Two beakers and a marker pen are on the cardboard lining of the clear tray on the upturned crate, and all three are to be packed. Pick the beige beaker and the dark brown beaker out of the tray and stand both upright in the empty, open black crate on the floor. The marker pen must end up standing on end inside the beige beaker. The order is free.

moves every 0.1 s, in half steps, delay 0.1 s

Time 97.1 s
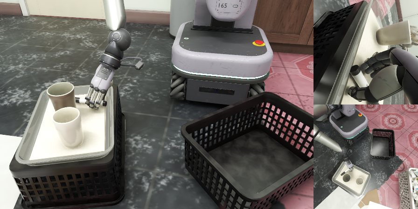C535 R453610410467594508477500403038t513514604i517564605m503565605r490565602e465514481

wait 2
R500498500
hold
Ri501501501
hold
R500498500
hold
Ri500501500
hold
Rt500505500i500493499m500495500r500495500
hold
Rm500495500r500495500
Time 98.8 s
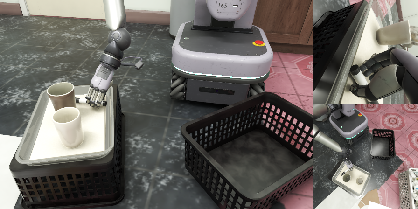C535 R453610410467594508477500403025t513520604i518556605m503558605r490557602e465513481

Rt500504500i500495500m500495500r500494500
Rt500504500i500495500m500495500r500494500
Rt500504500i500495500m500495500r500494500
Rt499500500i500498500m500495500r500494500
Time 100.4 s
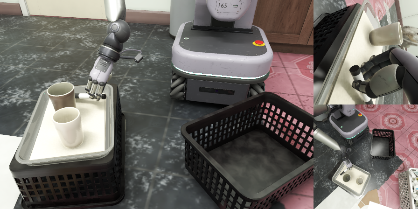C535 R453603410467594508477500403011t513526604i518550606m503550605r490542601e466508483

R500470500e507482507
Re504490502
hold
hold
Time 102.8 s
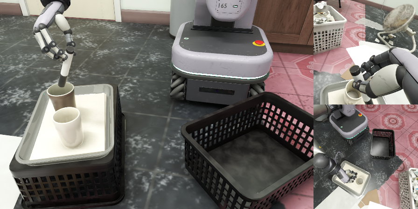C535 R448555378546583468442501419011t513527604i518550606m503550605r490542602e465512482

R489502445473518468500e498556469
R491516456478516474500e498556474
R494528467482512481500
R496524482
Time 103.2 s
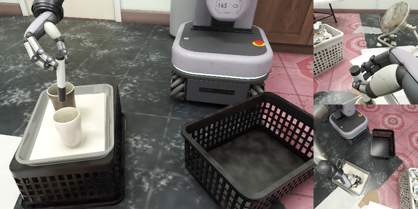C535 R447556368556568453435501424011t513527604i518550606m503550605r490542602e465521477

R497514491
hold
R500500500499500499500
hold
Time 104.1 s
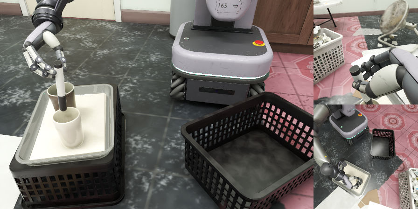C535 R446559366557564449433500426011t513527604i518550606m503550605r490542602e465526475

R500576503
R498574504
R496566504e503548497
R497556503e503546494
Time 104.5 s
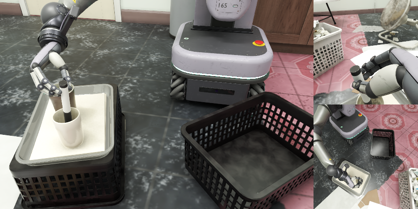C535 R446571366557564449433500426011t513526604i517550605m504549605r490542602e464534475

R497548503e504542496
R500536503e504532502
R500526503
R501516501
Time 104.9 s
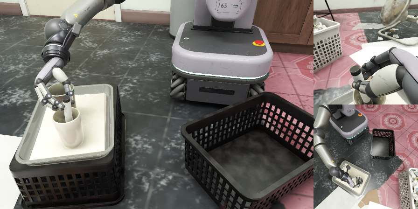C535 R445580367557564449433500426011t513526604i516550605m504549605r490542602e465541474

hold
hold
hold
Rt501512496i500491497m500497498
Rt500504499i500497499m500499499
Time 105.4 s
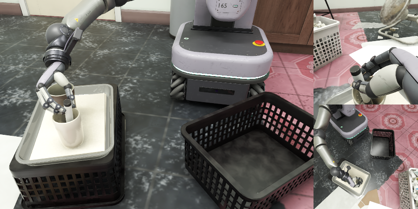C535 R445583367557564449433500426011t513526604i516550605m504549605r490542602e465543474

Rt500499500i500501500m500501500r500501500
Rt500498500i500502500m500502500r500503500
Rt500497500i500503500m500503500r500504500
Rt500496500i500504500m500505500r500505500
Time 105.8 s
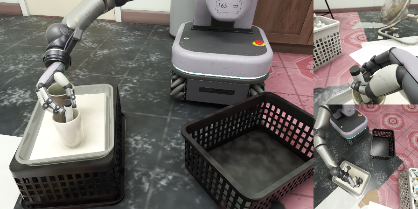C535 R445583367557564449433500426015t513524604i517552605m503551605r490544602e465543474

Rt500489500i500512500m500513501r500515500
Rt500482500i500519500m500516501r500526501
Rt500476500i501525500m500521501r500532501
Rt500475499i501523500m500525501r500530501
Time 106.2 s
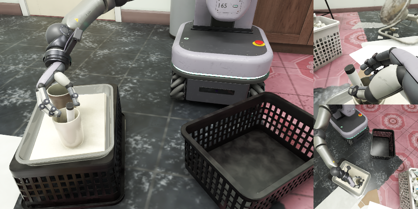C535 R445583367557564449433500426042t513511605i517567606m503564606r490563603e465543474

Ri501515499m500522499r500521499
Ri500510498
Rt500497499m500506499
hold
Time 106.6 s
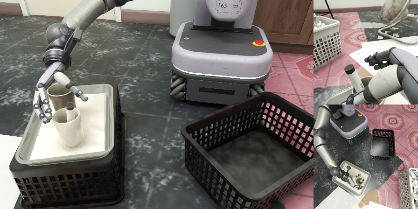C535 R445583367557564449433500426081t513490603i517586605m503588605r490589602e465543474

Rr500501500
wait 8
R500496500501500504500
R500498503505500509500
R500496503510502513500
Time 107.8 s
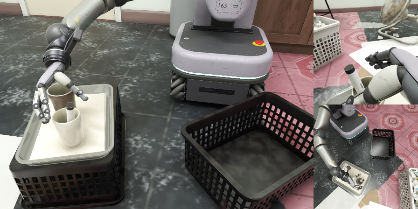C535 R445583367557565449433500426081t513490603i517588605m503590605r490590602e465543474

R500498503514502517500
R501496501518502522500
R503498503519502526500
R503496503522502529500
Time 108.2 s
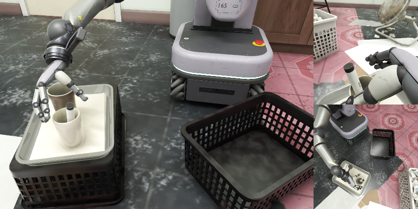C535 R445583367550573454433499426081t513490603i517588605m503590605r490590602e465539474

R501498504523502533500
R500496506525502535500
R500498506526502536500
R501498504526502536500
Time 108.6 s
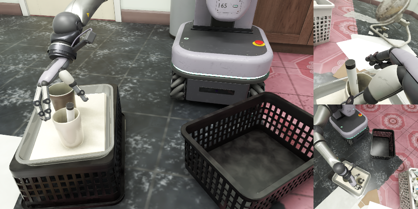C535 R445583368538585462432497427081t513490603i517588605m503590605r490590602e466533472

R501498504525502535500
R501498504520502530500
R501498504516502523500
hold
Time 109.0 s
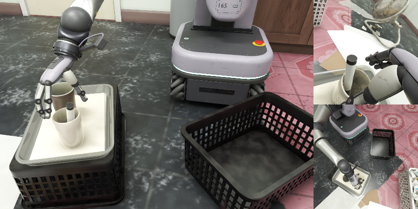C535 R444584369517596476432494427081t513490603i517588605m503589605r490590602e468528469

R501496501506500506500
hold
hold
hold
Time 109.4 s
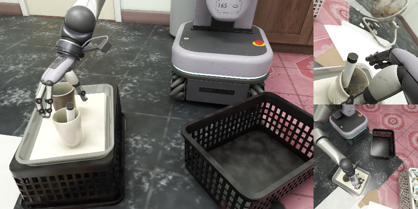C535 R444584370511598481432493427081t513490603i517588605m503589605r490590602e469526468

R500498500
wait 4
R501514499
R501530499500500503500
R501542499
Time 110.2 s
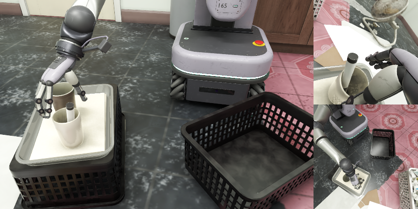C535 R444584370511597481432493427081t513490603i517588605m503589605r490590602e469527468

R500542500
R500536500
R501530501
R501518501
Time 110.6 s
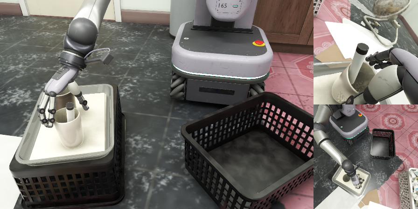C535 R444592370510598481432493427081t513490603i517588605m503589605r490590602e469529466

hold
hold
hold
Ri501501500
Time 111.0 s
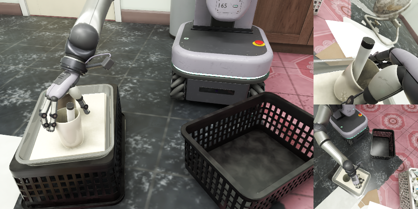C535 R444594370510598481432493427081t513490603i517588604m503589605r490590602e470530466

Rt500503501i501500500m500498500r500498500
R500498500t500510501m500495500r500495500
hold
Rm500495500r500495500
Rt500505500m500495500r500495500
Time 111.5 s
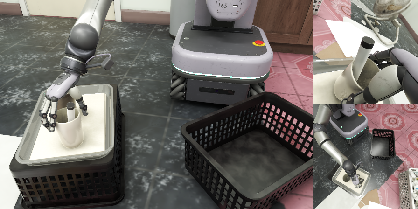C535 R444594370510598481432493427077t513497604i518588604m503586605r490586602e470530466

Rt500506500m500495500r500495500
Rt500507500m500495500r500495500
Rt500507500m500495500r500495500
Rt500508500m500495500r500495500
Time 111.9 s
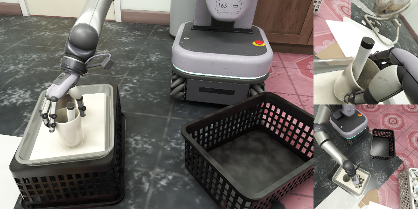C535 R444594370510598481432493427068t513504604i518588604m503580605r490580602e470530466

Rt500507500m500501500r500495500
Rt500507500i499495502m500498500r500499500
Rt500512499i499491502m500496500r500501500
Rt501518498i499487503m500491500
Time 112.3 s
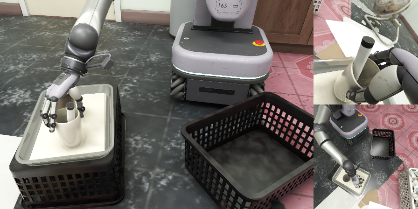C535 R444594370510598481432493427063t513509604i518588605m503580605r490575602e470530466

R500490500t501519497i500490502
R500480500i500493502
R500464500
R501450501
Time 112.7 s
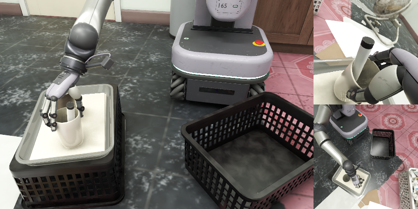C535 R444593370510598481432493427059t513510604i518584606m503579606r490576602e470530466

R501438501
R501430501
R501442499
R501464499
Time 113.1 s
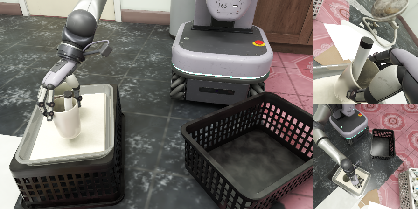C535 R444585370510598481432493427060t513509604i518585606m503578606r490576602e469526468

hold
hold
hold
R501496501
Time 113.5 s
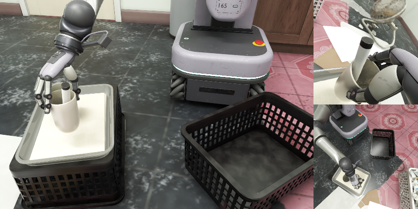C535 R444581369510598481432493427060t513509604i518585606m503578606r490576602e469525468

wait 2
R524498502
R552498503
R586500504
R610504506
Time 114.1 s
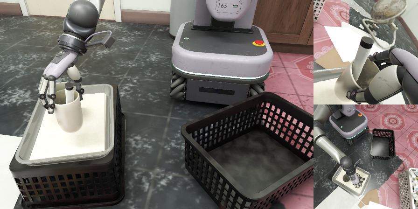C535 R448581370510598481432493427060t513509604i518585606m503578606r490576602e468524469

R627504506500498500500
R634506508
R637506508e513490482
R637504508
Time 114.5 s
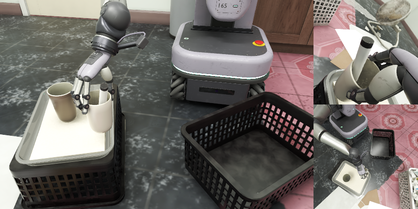C535 R467582370510598481433492426060t513509604i518585606m503578606r490576602e469520469

R637504508
R638504506499498499500
R638506506
R638506506500498500500
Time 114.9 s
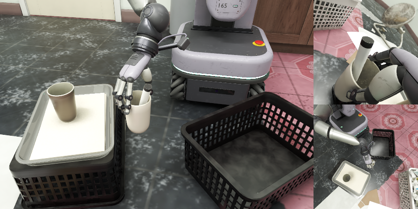C535 R491583372510598481433492426060t513509604i518585606m503578606r490576602e473518464

R637506508e549496447
R637506508500498500500
R636508506
R637512505501496499500
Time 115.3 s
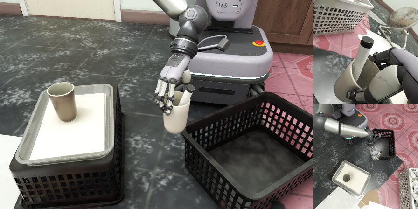C535 R514585373510598481434492426060t513509604i518585606m503578606r490576602e481517455

R634524505
R630538506
R616558506e581538448
R599576505e573554455
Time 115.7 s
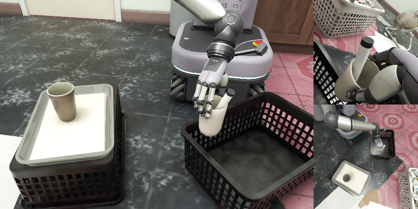C535 R536589374511598482435493424060t513509604i518585606m503578606r490576602e494518445

R576590505
R556598504
R537598504497498500500i499493502m501494500
R521596502
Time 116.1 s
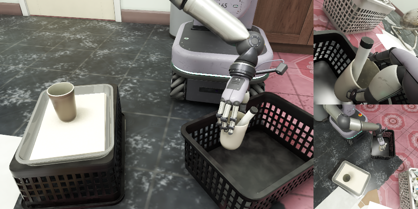C535 R551603374511598482435493424060t513509604i518585606m503578606r490576602e506528439

R510590502
R504584502500500500500
R501574501
R501566501
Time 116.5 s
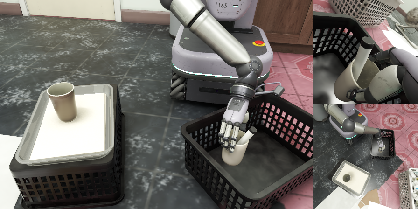C535 R553619374511598481435493424061t513509604i518586605m503578606r490576602e511538437

R500558500
R500552500
R500544500
R500536500
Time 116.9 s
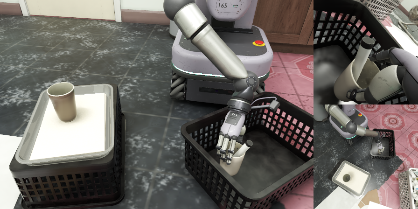C535 R554630374511598481435493424061t513509604i518586605m503578606r490576602e515545437

R500528500
R499520501
R500510500
hold
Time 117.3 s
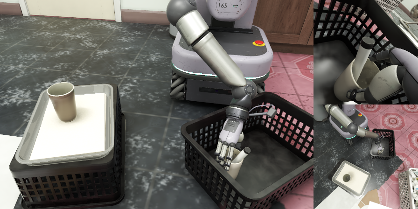C535 R554636374511598481435493424061t513509604i518586605m503578606r490576602e517549437

hold
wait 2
Re516486493
Re533468488
Re547458486
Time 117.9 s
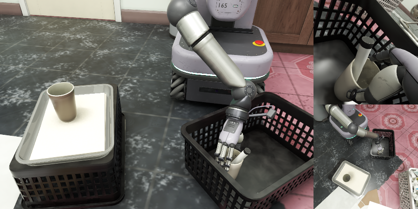C535 R554637374511598481435493424061t513509604i518586605m503578606r490576602e518549437

Re553454489
R500502500t500511499i500496501m500496500e548466493
Rt500502500i500499500m500499500e533480497
Rt500499500i500501500m500501500r500501500
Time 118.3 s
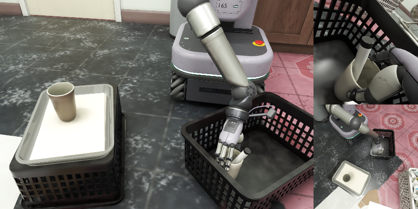C535 R554637374511598481435493424061t513509604i518586605m503578606r490576602e525541435

Rt500498500i500501500m500503500r500503500
Rt500497500m500504500r500505500
R500500500t500493500m500507500r500507500
Rt500482499i499501500m500509500r500509500
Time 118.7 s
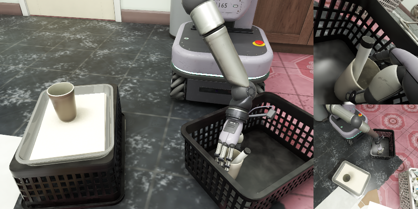C535 R554637374511598481435493424066t513506604i518588605m503581606r490579602e527540435

hold
Rt500490498r500506500
Ri500501499
hold
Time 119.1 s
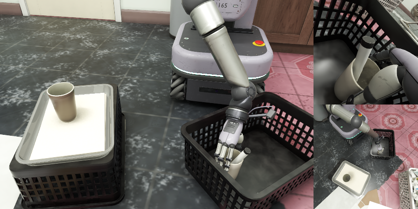C535 R554637374511598481435493424081t513490603i517588605m503589606r490588602e527540435

hold
Ri500503499
Rt500500501
hold
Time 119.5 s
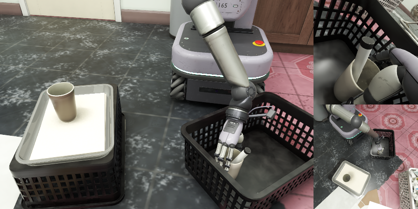C535 R554637374511598481435493424081t512489603i517587605m503590606r490590602e527540435

Ri500501500
hold
Ri500499500
hold
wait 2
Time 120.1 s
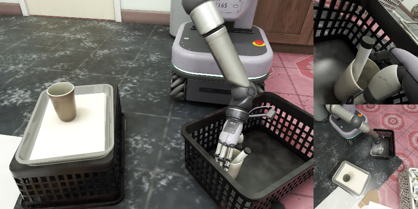C535 R554637374511598481435493424081t512489603i517589604m503590606r490590602e527540435

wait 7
R500492500
R500480500
R499462501
R499442501
R496422501
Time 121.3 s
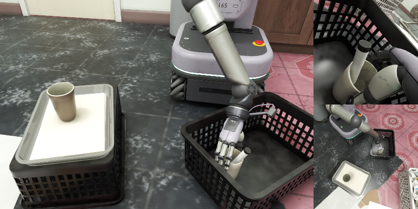C535 R554634374511598481435493424081t512489603i517589604m503590606r490590602e527538435

R489404503
R474392505501496501500
R457386507501494501500
R439388511503492503500
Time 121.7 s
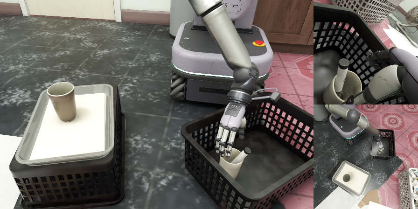C535 R552620375511598481436493424081t512489603i517589604m503590606r490590602e522525436

R420398515503490503500
R403412517504488504500
R389430520504488504500
R381446522503486506500
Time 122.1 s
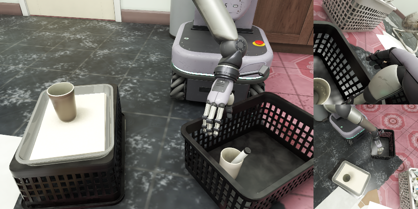C535 R539602377511598483440493420081t512489603i517589604m503590606r490590602e511509442

R375458525503486506500
R372466525504484507500e416470563
R371468524506484506500
R371470524506484506500
